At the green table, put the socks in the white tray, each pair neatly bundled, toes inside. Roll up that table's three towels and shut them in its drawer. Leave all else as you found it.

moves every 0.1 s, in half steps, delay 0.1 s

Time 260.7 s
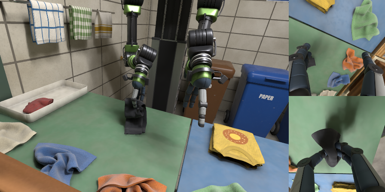C525 R497586419499600493539507592008t500476644i512500646m488502646e485561517 L545565365500599486498486401126t500575645i512426647m488426647e571556461

R467396492491538496500
R470422499492536493500
R472452503495532491500
R474472507497528490500
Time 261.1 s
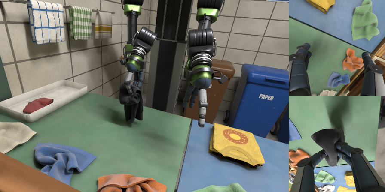C525 R492569417500599489557509581007t500476644i512500646m488502646e485559511 L545565365500599486498486401126t500575645i512426647m488426647e571556461

R476486506496526488500
R476490506496526488500
R473492505496526488500
R471492504496526488500
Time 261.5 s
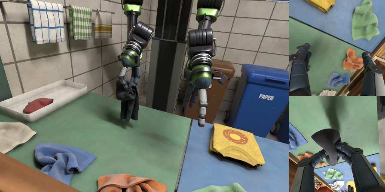C525 R488567418504599487569507572007t500477644i512500646m488502646e484559510 L545565365500599486498486401126t500575645i512426647m488426647e571556461

R469492505496526488500
R468494503496526488500
R466494504496526488500
R464494505494528489500
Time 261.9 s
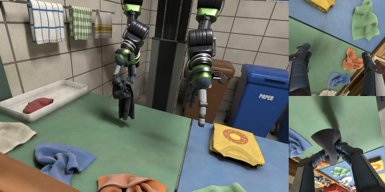C525 R483566418509598484579503561007t500477644i512500646m488502646e483559510 L545565365500599486498486401126t500575645i512426647m488426647e571556461

R462492504494528489500
R462492504494528489500
R460492505494528489500
R457494504494530488500
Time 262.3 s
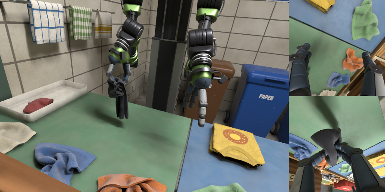C525 R477565418512597479588499548007t500477644i512500646m488502646e481559510 L545565365500599486498486401126t500575645i512426647m488426647e571556461

R455494505494530488500
R454496506494530488500
R452494507494530488500
R452496507494530488500
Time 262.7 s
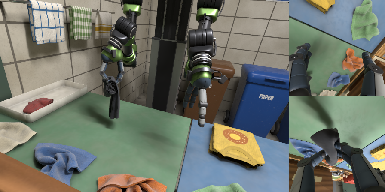C525 R470564419515595473594494533007t500477644i512500646m488502646e479559510 L545565365500599486498486401126t500575645i512426647m488426647e571556461

R450494508492532488500
R448496509492532488500
R447496511492532488500
R446496512494532488500
